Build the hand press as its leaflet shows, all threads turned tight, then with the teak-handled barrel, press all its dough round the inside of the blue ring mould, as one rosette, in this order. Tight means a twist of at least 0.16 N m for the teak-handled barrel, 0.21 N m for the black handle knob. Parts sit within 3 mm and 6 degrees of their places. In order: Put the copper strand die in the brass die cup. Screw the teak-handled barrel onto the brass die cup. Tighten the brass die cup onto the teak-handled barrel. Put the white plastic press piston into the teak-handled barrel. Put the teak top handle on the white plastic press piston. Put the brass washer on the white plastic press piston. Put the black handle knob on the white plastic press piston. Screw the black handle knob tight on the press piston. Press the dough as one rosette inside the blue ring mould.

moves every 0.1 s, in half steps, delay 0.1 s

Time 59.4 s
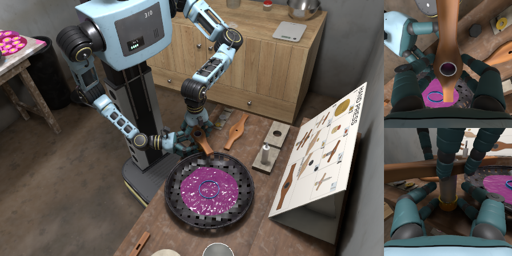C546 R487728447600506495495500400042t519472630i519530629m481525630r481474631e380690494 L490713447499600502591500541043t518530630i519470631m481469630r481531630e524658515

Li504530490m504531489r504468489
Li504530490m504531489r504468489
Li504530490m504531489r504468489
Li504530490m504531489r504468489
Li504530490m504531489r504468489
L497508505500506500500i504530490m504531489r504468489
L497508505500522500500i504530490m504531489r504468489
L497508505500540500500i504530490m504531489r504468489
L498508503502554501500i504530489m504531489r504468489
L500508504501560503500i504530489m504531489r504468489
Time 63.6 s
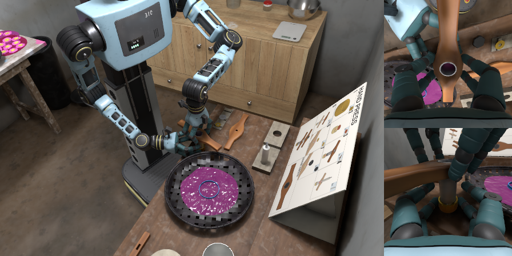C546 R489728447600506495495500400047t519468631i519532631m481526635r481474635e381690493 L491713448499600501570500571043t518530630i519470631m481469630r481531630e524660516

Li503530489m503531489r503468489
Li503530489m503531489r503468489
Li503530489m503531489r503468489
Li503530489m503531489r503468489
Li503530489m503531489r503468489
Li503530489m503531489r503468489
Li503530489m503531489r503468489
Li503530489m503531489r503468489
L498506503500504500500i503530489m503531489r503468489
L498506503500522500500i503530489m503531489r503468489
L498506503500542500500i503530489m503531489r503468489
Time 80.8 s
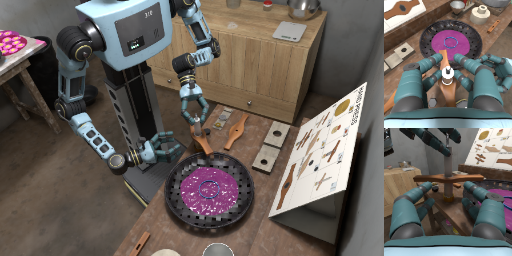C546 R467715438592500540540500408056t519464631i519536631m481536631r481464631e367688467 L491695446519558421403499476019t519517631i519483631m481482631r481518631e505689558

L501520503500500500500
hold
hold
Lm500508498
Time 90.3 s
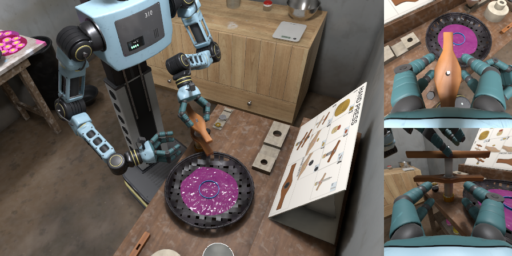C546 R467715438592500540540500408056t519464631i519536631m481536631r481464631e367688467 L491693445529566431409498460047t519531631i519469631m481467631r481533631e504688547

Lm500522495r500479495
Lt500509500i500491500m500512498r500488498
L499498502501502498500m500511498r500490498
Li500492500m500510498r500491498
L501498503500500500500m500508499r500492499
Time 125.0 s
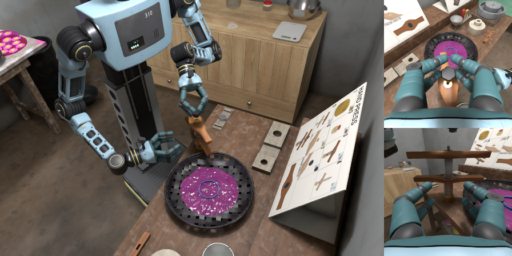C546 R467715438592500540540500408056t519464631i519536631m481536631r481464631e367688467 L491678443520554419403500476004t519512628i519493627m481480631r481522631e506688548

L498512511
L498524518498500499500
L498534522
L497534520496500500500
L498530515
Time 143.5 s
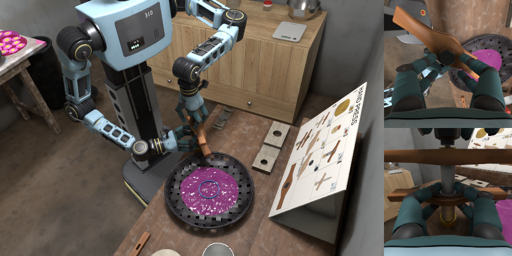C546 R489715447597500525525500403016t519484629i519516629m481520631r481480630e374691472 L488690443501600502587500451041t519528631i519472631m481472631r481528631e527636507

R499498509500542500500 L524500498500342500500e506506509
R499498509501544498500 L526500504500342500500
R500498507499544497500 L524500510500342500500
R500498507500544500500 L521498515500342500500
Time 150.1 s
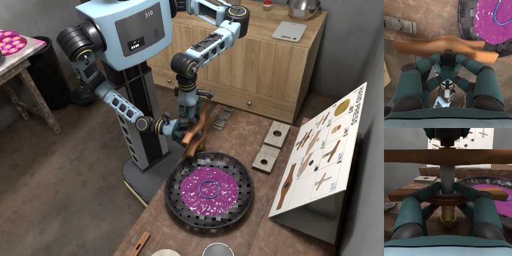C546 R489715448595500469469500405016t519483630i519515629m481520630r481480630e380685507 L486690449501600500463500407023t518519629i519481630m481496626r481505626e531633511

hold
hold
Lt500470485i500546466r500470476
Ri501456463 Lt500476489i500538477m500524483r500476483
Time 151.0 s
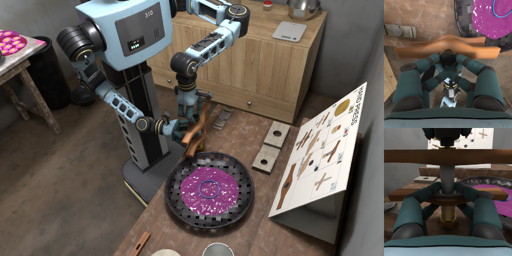C546 R489715448595500469469500405016t519483630i519515629m481520630r481480630e380685507 L486690449502600500461500408029t518522629i519477631m481493627r481508627e530633510

L498500492500440500500t500506501i500494500m500484504r500516504
L497500486500406500500t500501501i500497500m500485503r500515503
L497500482500380500500m500490502r500509502
L503498480500362500500i500501500r500505501e487508487
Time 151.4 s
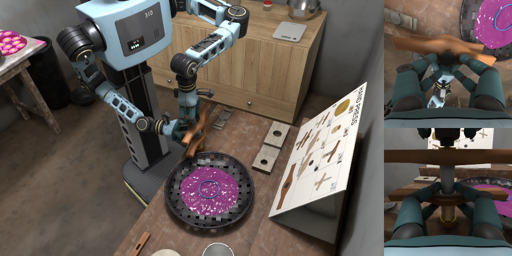C546 R489715448595500469469500405016t519483630i519515629m481520630r481480630e380685507 L485690447501600500495500400040t518528631i519472631m481478630r481523630e529634509

L507498481500354500500r500503501e488504488
L511498481501350498500
L515500483501350498500t500501500m500499500
L519500488501350498500
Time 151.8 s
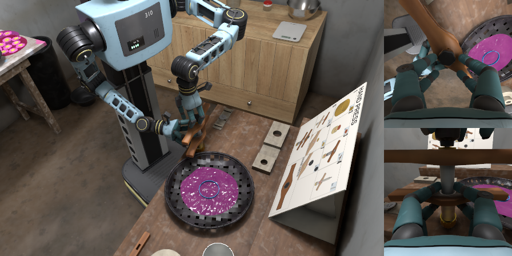C546 R489715448595500469469500405016t519483630i519515629m481520630r481480630e380684507 L487690444501600502568501427038t518526631i519473631m481474631r481526631e527635507

L521500492500350500500
L523498497500348500500e506510509
L522498502500348500500e510506511
L521498508501348498500
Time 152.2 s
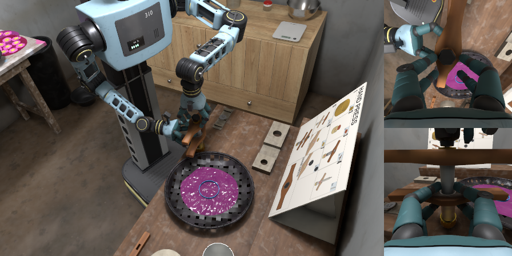C546 R489715448595500469469500405016t519483630i519515629m481520630r481480630e380685507 L491690443499600502599501511038t518527631i519473631m481473631r481526631e528637508

L519500511501350498500
L517500515501350498500
L516500519500350500500
L511498523500350500500
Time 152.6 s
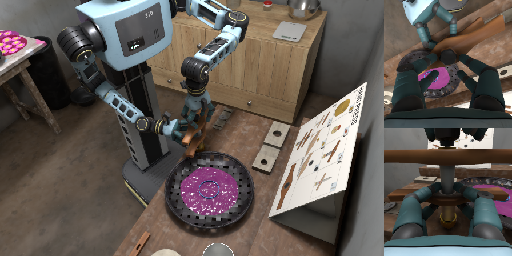C546 R489715448595500469469500405016t519483630i519515629m481520630r481480630e379685507 L493690444499600502568500574038t518527631i519473631m481473631r481527631e530639511

L506500525500350500500e514514523
Rt499530484i501456464m501451453r501550453 L502498524500348500500e513512522
L496500526500348500500
L492500525500348500500
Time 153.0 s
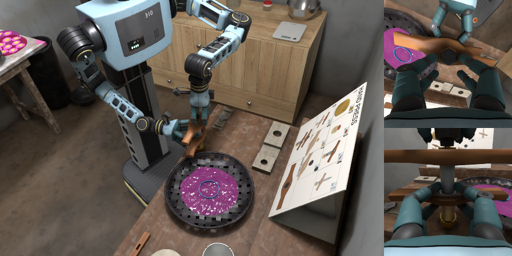C546 R489715448595500469469500405016t518483630i519515629m481520630r481480630e380684507 L494690448498600500492500600038t518527631i519473631m481473631r481527631e532641515

L486498522500350500500
L483498520502350501500
L479498515502350501500e495520501
L477500511502348501500
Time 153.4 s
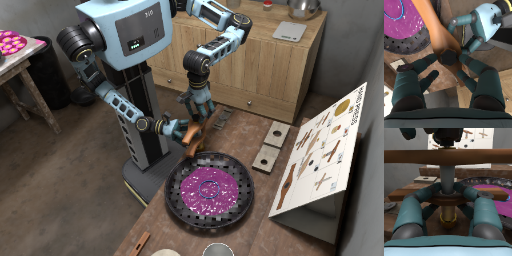C546 R489715448595500469469500405016t518483630i519515629m481520630r481480630e380684507 L493690451498600498421500562038t518527631i519473631m481473631r481527631e532645517

L475500506501352498500
L477500503501366498500
L481498500501390498500
L486500501500426500500
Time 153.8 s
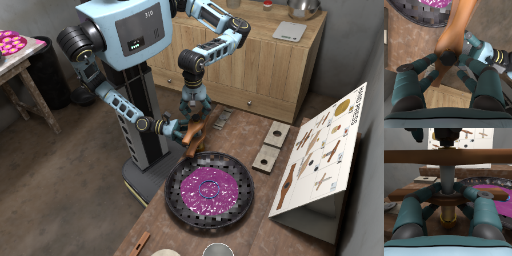C546 R489715448595500469469500405016t518483630i519515629m481520630r481480630e380685507 L489690452500600498401500488038t518527631i519473631m481473631r481527631e530649516

hold
hold
hold
hold
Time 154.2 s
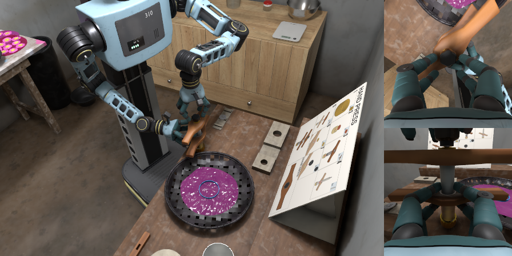C546 R489715448595500469469500405016t518483630i519515629m481520630r481480630e380685507 L488690452500600498406500465038t518527631i519473631m481473631r481527631e529650515

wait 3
L499498502500502500500t500490500i500505500m500504500r500495500
L499498502500504500500
L499498502500506500500t500496500m500504500r500495500
L502500501500512500500t500502500i500501500m500504500r500495500
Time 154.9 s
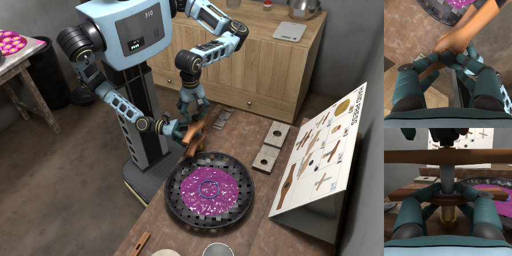C546 R489715448595500469469500405016t518483630i519515629m481520630r481480630e380685507 L488690452500600498406500466029t518520631i519476631m481476631r481523631e529650515

L505500503500532500500i500499500m500504500r500495500
L510500504500560500500m500504500
L515500502500594500500t500493498i500511497m500509497r500490497e515478507
L519498500500622500500t501477490i500534484m500531484r500469483e518472509
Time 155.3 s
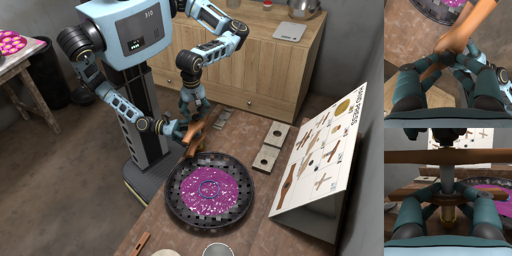C546 R489715448595500469469500405016t518483630i519515629m481520630r481480630e380685507 L489690452500600498401500486031t518523631i519476631m481481631r481518631e530649516

L521498496500638500500t500499501i500501501m500501501r500501501e516470505
L521498492499646502500t500486495i500522491m500514494r500486493e512474503
L519498488499650502500t500472486i500541475m500528481r500472480e508474498
L515498483497652501500t500465479i500548463m500537468r500463467
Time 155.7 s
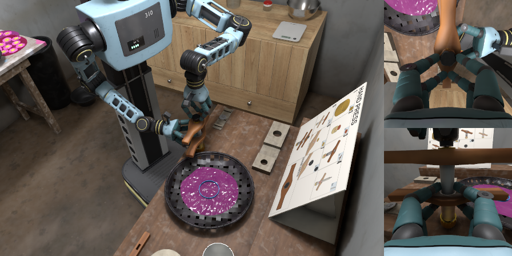C546 R489715448595500469469500405016t518483630i519515629m481520630r481480630e380685507 L492690451499600499417499556025t518520630i519480631m481493627r481505627e532644517

L513498480497652501500t500469483i500544470m500531476r500469475
L506498478497652501500t500471485i500543472m500530478r500471478
L502498478500650500500t500472486i500542474m500528480r500472479
L497498475500650500500t500473487i500540476m500527481r500474481
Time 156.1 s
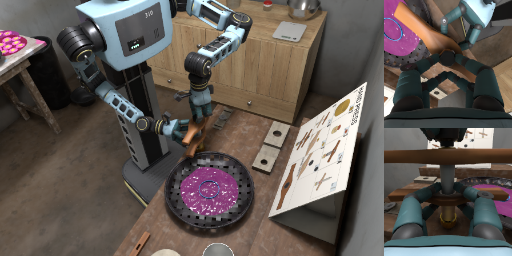C546 R489715448595500469469500405016t518483630i519515629m481520630r481480630e380685507 L495690448498600500486500599023t519519630i519480631m481494627r481504626e532641515

L491498476500652500500t500474488i500539477m500526482r500474482e485478475
L487498478499652502500t500475488i500538478m500525483r500475483e485478475
L483496482499652502500t500475489i500538479m500524484r500476484
L481498486497650501500t500476489i500537479
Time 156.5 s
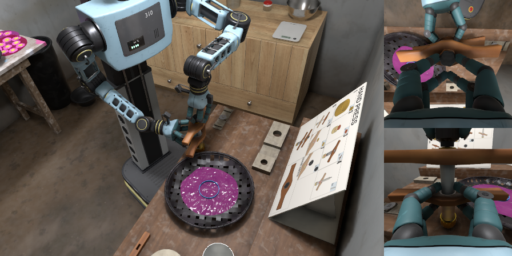C546 R489715448595500469469501405016t518483630i519515629m481520630r481480630e380685507 L494690445498600502563500577023t519519630i519480631m481494627r481504627e530638511

L476498490497650501500i501536480m500523485r500477484
L474498493498650499500t500477490i501536481m500522486r500478485
L473498498500652500500i501535481
L473498502500652500500i501535481e491486488
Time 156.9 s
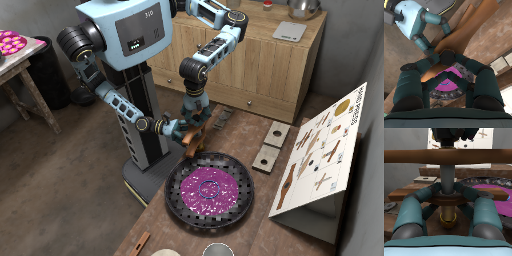C546 R489715448595500469469501405016t518483630i519515629m481520630r481480630e380685507 L490690443500600502600500506023t519519630i519479631m481494627r481504627e527637508

L476498509500652500500e497486493
L477498514500652500500i501535481m500521486r500479486e503482499
L480498518500652500500t499478491i501535482m500521487
L482498522499652502500
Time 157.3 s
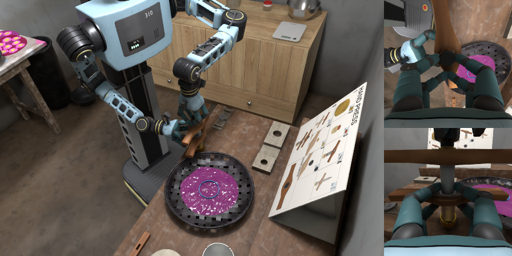C546 R489715448595500469469501405016t518483630i519515629m481520630r481480630e380685507 L487690444502600501572500430023t519519630i519479631m481494627r481504627e527634507

Rt501530483i500456465m500451454 L488498523500650500500
L494498525500648500500i501534482r500479487
L498498522500632500500t500479491i501534482m500520487r500480487
L500498519500610500500i501534483m500520488
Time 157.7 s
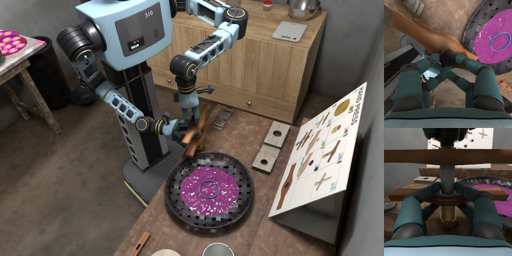C546 R489715448595500469469500405016t519483630i519515629m481520630r481480630e380685507 L485690447502600500499500400024t518519630i519479631m481494627r481504627e529634509

L501498514500574500500i501533483r500480488
Li501533483
Lt500479492i501533483
Li501533483
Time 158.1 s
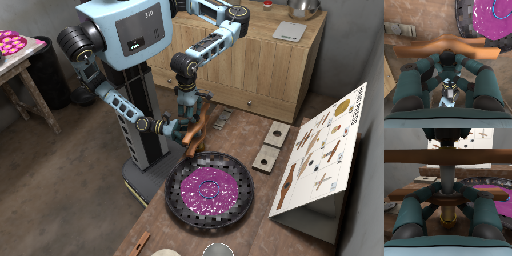C546 R489715448595500469469500405016t519483630i519515629m481520630r481480630e380685507 L485690449502600499460500408024t518519630i519479631m481494627r481504627e531633511

L499498502500502500500t500480492i501533484m500519489r500481488
Li501532484m500518489
Lt500482493i501530486m500517491r500483490
Lt500486495i501523490m500512493r500488493
L499498502500498500500t500495499i500508498m500504498r500496498
L497498501500496500500t500501500i500499500m500499500r500501500
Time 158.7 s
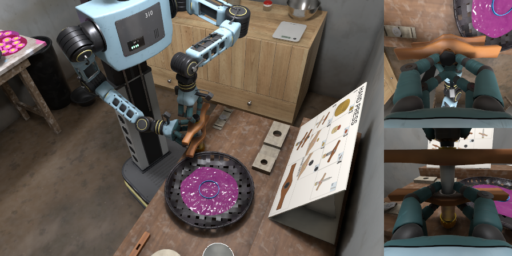C546 R489715448595500469469500405016t519483630i519515629m481520630r481480630e380685507 L486690449501600499459500409025t518520630i519479631m481493627r481505627e531633511

L497498501500494500500t500503500i500497500m500497500r500503500
L497500501500488500500t500505500i500495500m500496500r500505500
L498500496500466500500t500508500i500492500m500486502r500516502e496498495
L496500491500440500500t500506500i500495500m500485503r500517503
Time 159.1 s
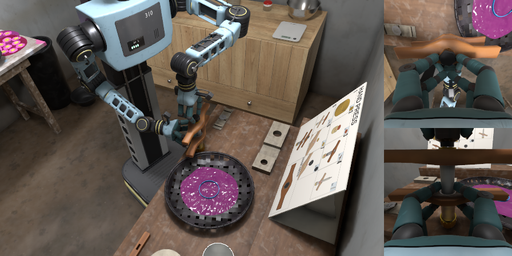C546 R489715448595500469469500405016t519483630i519515629m481520630r481480630e380685507 L485690449501600499463500407033t518524631i519475631m481490628r481508627e530633510

L498498485500406500500t500502500i500499500m500486503r500515503
L499498483501378498500r500509502
L503498480501360498500m500495501r500505501e484504483
L506498478501352498500e487504487
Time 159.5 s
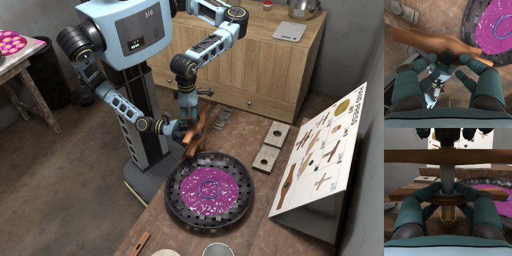C546 R489715448595500469469500405016t519483630i519515629m481520630r481480630e380684507 L485690446502600501523500403039t518527631i519472631m481475631r481525631e528634508

L511500481500350500500e493504493
L515500483500348500500r500501500
L519500488500348500500
L521498492501348498500
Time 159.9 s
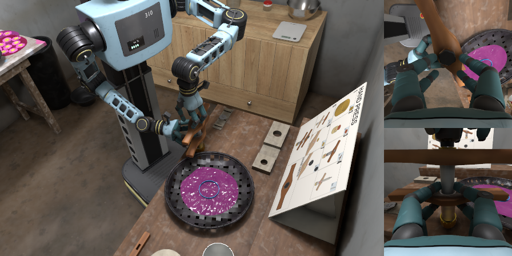C546 R489715448595500469469500405016t519483630i519515629m481520630r481480630e380684507 L488690443500600502587501451039t518527631i519473631m481473631r481526631e527635507

L523498497501348498500
L524498503501348498500
L523500509500348500500e515510518
L520500513500348500500
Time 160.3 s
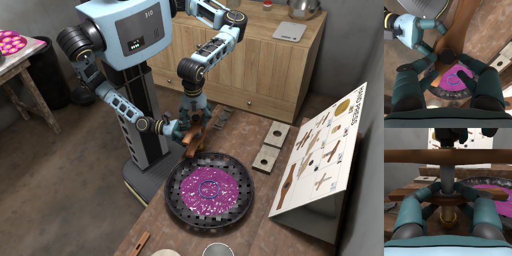C546 R489715448595500469469500405016t519483630i519515629m481520630r481480630e380684507 L491690443499600502598500522039t518527631i519473631m481473631r481527631e528637509

L516500517500348500500
L514498520501348498500
L510498522501348498500
Rt499530483i501456466r500550452 L506500525501348498500e514514523
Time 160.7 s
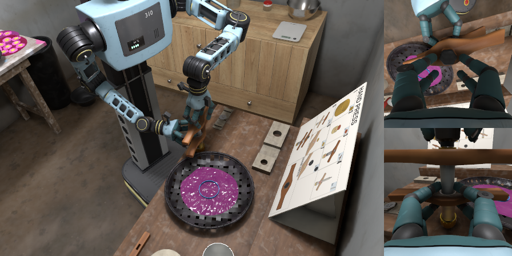C546 R489715448595500469469500405016t519483630i519515629m481520630r481480630e380684507 L494690445498600501550500587039t518527631i519473631m481473631r481527631e531640512

L500500526500348500500e513516522
L496500526500348500500e511516521
L492500525500348500500e507518516
L487498520500348500500
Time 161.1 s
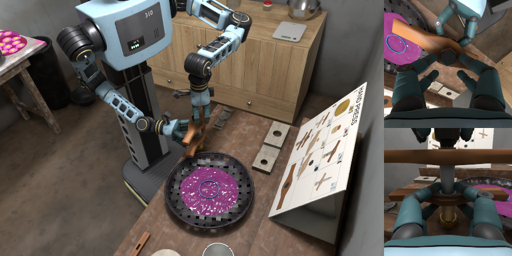C546 R489715448595500469469500405016t518483630i519515629m481520630r481480630e380685507 L494690449498600499459500591039t518527631i519473631m481473631r481527631e533642516

L481498519500348500500
L479498515500348500500
L477500511500348500500
L475500506500352500500e485522493
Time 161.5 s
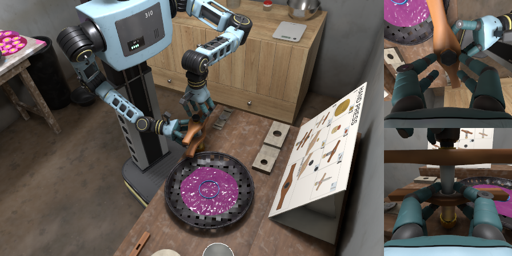C546 R489715448595500469469500405016t518483630i519515629m481520630r481480630e380685507 L492690452499600498409500541039t518527631i519473631m481473631r481527631e532646517

L477500503502366501500
L481498500500388500500
L486500501500426500500
L493498500500460500500
